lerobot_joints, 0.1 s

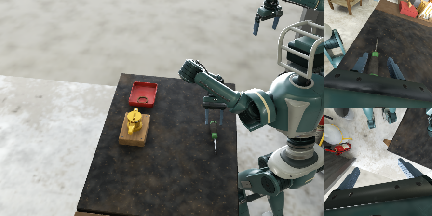R joints 152 20 -120 80 -35 100 -132, 402 -108 1215, 0 0 -100, 0 100 0, 110. L joints -57 143 35 125 -50 98 -150, 210 289 920, -72 45 -53, 53 85 0, 56. Torso joints 324. Base. Camera -790 1152 2204, 64 -37 -68, -48 -88 2
{"right_j1.pos": 151.9, "right_j2.pos": 20.0, "right_j3.pos": -120.5, "right_j4.pos": 79.8, "right_j5.pos": -34.6, "right_j6.pos": 99.7, "right_j7.pos": -131.7, "right_grip.pos": 100, "left_j1.pos": -56.9, "left_j2.pos": 143.0, "left_j3.pos": 35.3, "left_j4.pos": 124.5, "left_j5.pos": -50.2, "left_j6.pos": 98.5, "left_j7.pos": -150.1, "left_grip.pos": 51, "t1.pos": 324.0, "forward.pos": 0.0, "left.pos": 0.0, "turn_left.pos": 0.0}

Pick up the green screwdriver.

{"right_j1.pos": 151.9, "right_j2.pos": 20.0, "right_j3.pos": -120.5, "right_j4.pos": 79.7, "right_j5.pos": -34.6, "right_j6.pos": 99.7, "right_j7.pos": -131.7, "right_grip.pos": 100, "left_j1.pos": -57.0, "left_j2.pos": 142.9, "left_j3.pos": 35.3, "left_j4.pos": 124.5, "left_j5.pos": -50.1, "left_j6.pos": 98.3, "left_j7.pos": -150.0, "left_grip.pos": 51, "t1.pos": 324.0, "forward.pos": 0.1, "left.pos": 0.0, "turn_left.pos": 0.0}
